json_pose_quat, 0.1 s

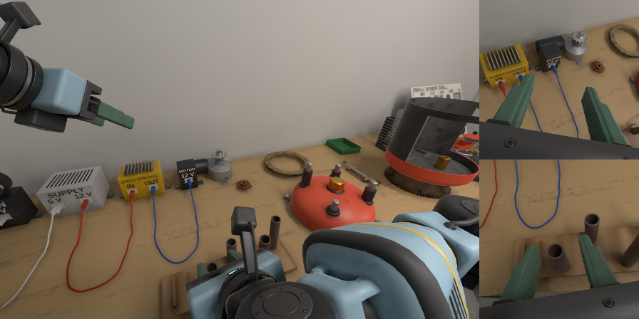R 434 34 123, 70 34 -63, 44 -90 0, 44. L 577 226 324, 76 -21 -61, -26 -97 1, 54. Base. Camera 245 0 436, 86 -1 -50, -1 -100 0
{"right": {"position": [0.434, 0.034, 0.123], "rotation": [0.096, -0.878, -0.204, -0.421], "gripper": 0.044}, "left": {"position": [0.577, 0.226, 0.324], "rotation": [0.062, 0.891, -0.113, 0.436], "gripper": 0.054}, "base": [0.000, 0.000, 0.000]}

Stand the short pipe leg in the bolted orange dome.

{"right": {"position": [0.426, 0.040, 0.118], "rotation": [0.096, -0.875, -0.194, -0.432]}}
